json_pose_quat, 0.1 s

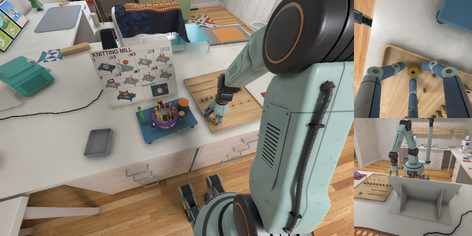R 375 -121 28, 0 0 -100, 99 -12 0, 42, tips 0 -29 147, 25 15 146, -25 14 147. Camera 50 189 642, 53 -16 -83, -30 -96 0
{"arm": {"position": [0.375, -0.121, 0.028], "rotation": [0.002, -0.748, -0.664, -0.001], "gripper": 0.042, "thumb": [0.000, -0.029, 0.147], "index": [0.025, 0.015, 0.146], "middle": [-0.025, 0.014, 0.147]}}

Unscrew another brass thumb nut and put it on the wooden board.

{"arm": {"position": [0.375, -0.121, 0.034], "rotation": [0.002, -0.749, -0.663, -0.001], "gripper": 0.036, "thumb": [0.000, -0.023, 0.147], "index": [0.020, 0.012, 0.146], "middle": [-0.020, 0.011, 0.147]}}
